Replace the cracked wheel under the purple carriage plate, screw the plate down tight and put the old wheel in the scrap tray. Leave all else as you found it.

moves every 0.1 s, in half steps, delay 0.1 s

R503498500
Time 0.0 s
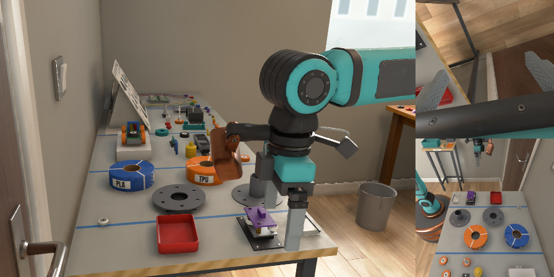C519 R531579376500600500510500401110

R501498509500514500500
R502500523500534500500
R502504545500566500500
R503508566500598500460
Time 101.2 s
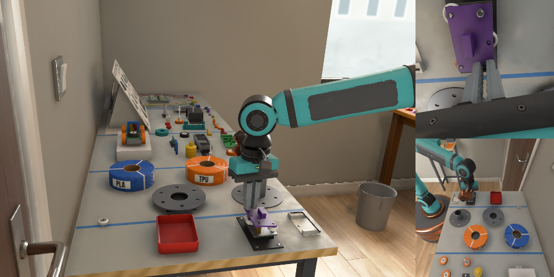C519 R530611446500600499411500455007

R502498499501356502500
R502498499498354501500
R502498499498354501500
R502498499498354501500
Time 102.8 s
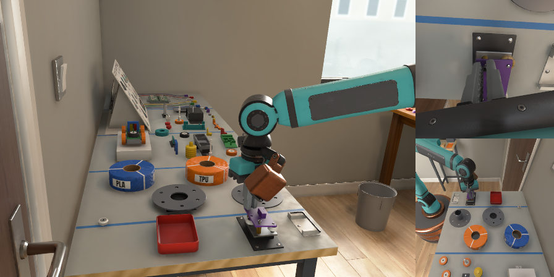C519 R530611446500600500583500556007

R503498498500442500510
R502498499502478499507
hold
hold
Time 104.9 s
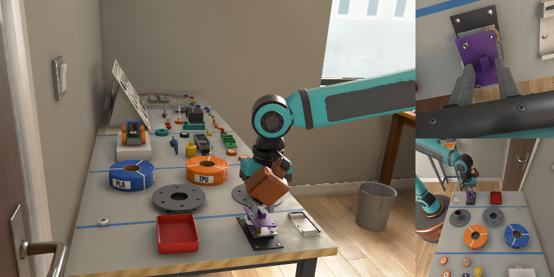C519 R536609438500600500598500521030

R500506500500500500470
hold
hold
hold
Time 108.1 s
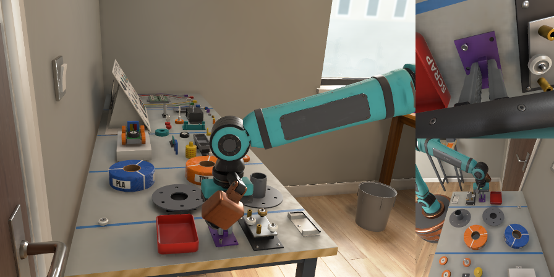C519 R514621433500600500598500521011

hold
R503498500500500500513
hold
hold
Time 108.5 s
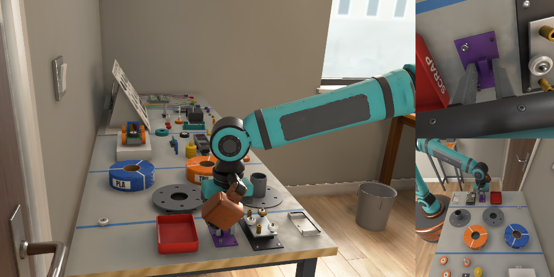C519 R514621433500600500598500521024

hold
R502492499
R502480499
R500466500
R500454500
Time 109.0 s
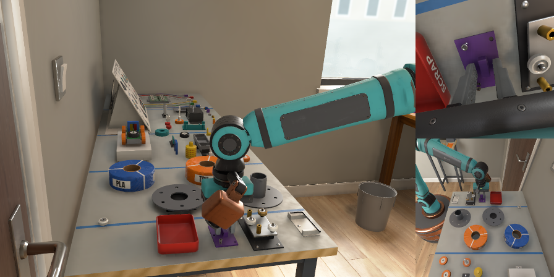C519 R514620433500600500598500521024

R504448502500512500500
R511448505500532500500
R524448513500564500516
R545448525500596500500
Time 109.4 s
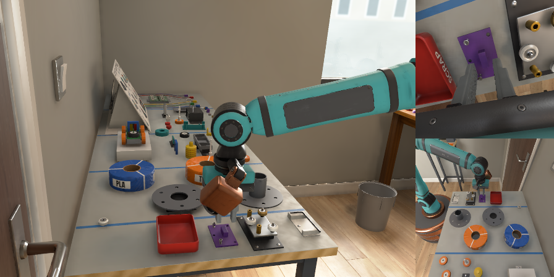C519 R514612434500600500599500512024

R563452536500620500500
R579460545500634500500
R584476549500638500500
R588490551500640500500
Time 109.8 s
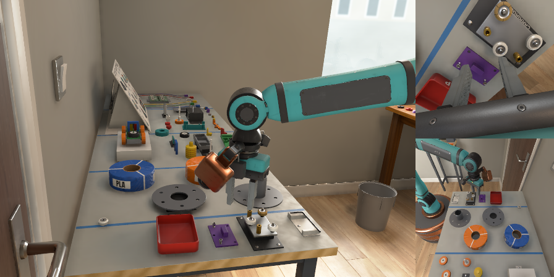C519 R524605440500600499586500448040

R580504546502628499500
R565514537502606499500
R543516523502574499500
R524512513502542499500
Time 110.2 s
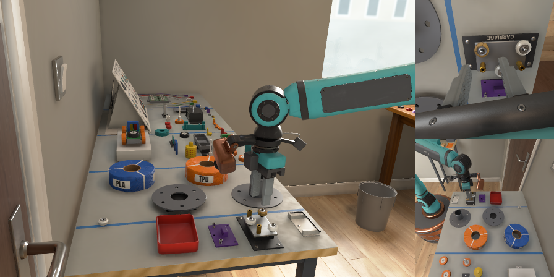C519 R536606447500600499533499406040

hold
hold
hold
hold
R502510499
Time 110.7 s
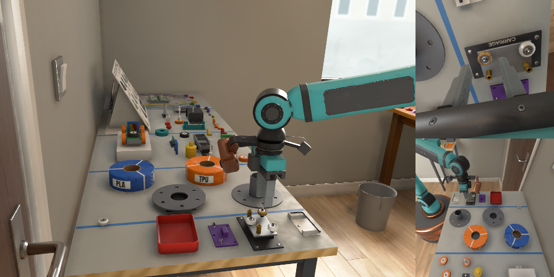C519 R538607448501600500521500402040

R502522499
R502536499
R502542499
R502536499
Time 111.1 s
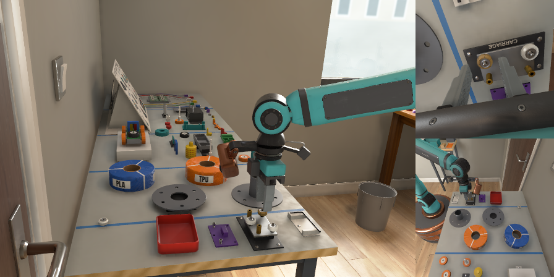C519 R538611448501600500521500402040

R502526499
hold
hold
hold
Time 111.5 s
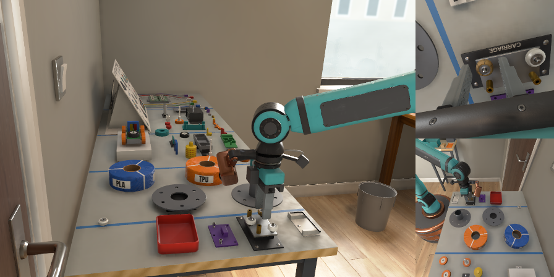C519 R538615448501600500521500402040

R502498499501500502477
hold
hold
hold
hold
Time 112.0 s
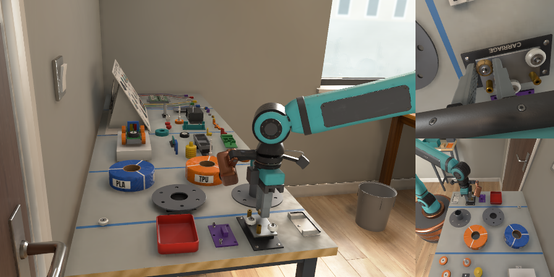C519 R538616448500600500521500402023

R503498500500500500493
R503498500500500500504
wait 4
R502488499
R502478499
R502464499
R504458499
R517452496
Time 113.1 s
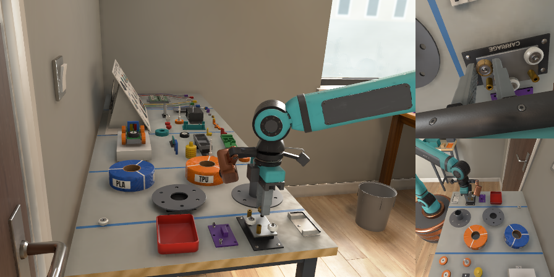C519 R538613448500600500521500402023

R534458488
R559488480
R576524473
R570554477
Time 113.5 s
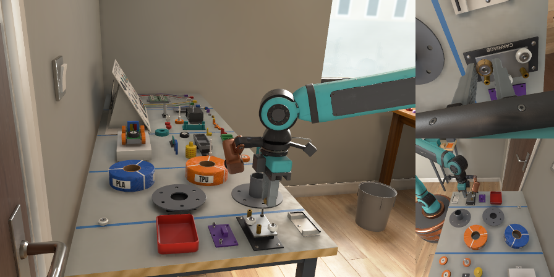C519 R542607446500600500521500402023

R547568484
R524564493
R510552497
R506536498
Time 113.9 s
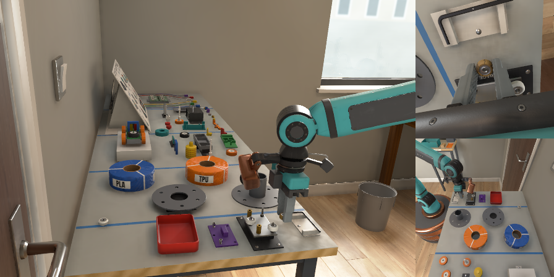C519 R551617443500600500521500402023

R503526500
R502516499
hold
hold
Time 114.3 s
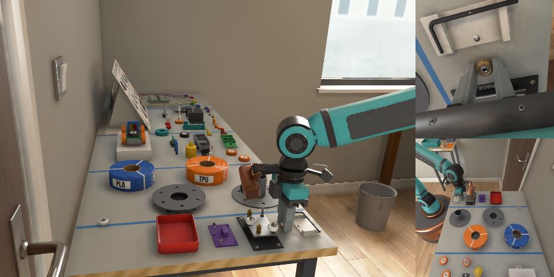C519 R551622443500600500521500402023

hold
R503498500498500501511
hold
hold
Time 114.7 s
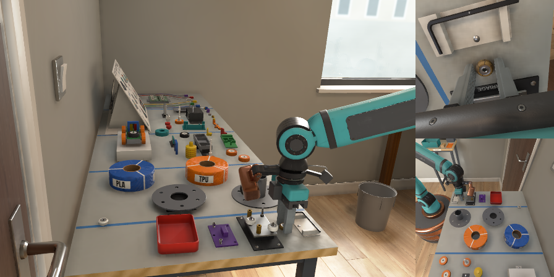C519 R551623443500600500521500402034

R502498499
R502496499
R502486499
R500468500
R501432502500502500500
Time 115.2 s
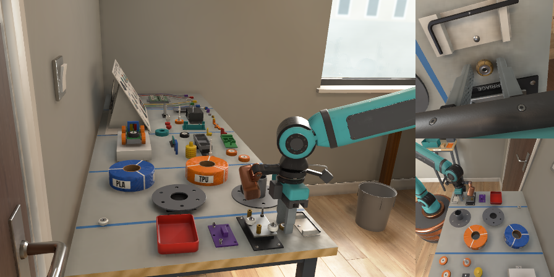C519 R551622443500600500521500402034

R495400506500506500540
R475380523500520503540
R450380543499538506540
R425386563500556510540
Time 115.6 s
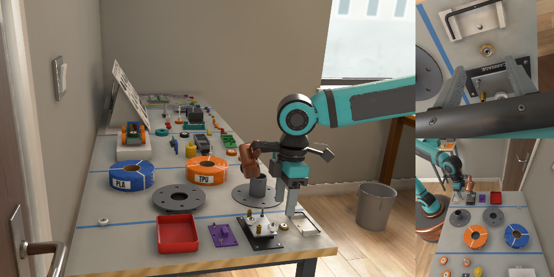C519 R550609444499600499518500402057

R410392577501566512535
R402396587503572510500
R399396589504576512500
R397396593504578512500
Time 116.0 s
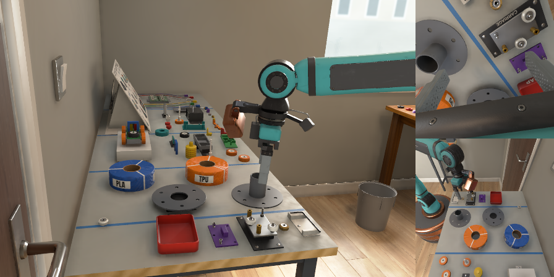C519 R537591455494600501485500401110

R398396592506578513500
R398396592508576511500
R398398592510576510500
R398398592510576510500
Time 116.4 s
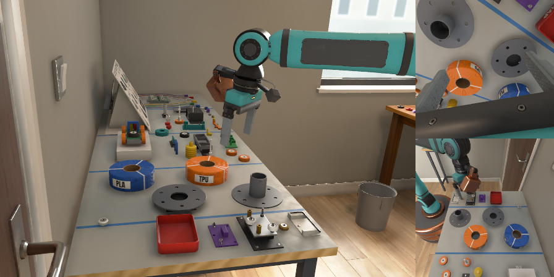C519 R518573472489599508440500420110

R400398594511576509500
R401396592511576509500
R403398588512576506500
R417412576511566505500
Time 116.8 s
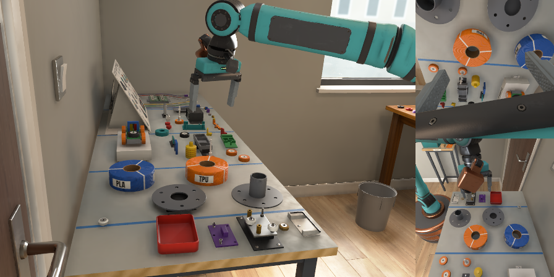C519 R504558486489598517415500447110

R435432561510552503500
R461458538507532503500
R484476519
hold
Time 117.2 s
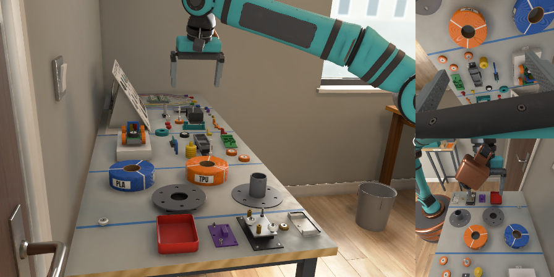C519 R492546497494597524403500477110

hold
hold
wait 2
R502498523
R504498551503500500500
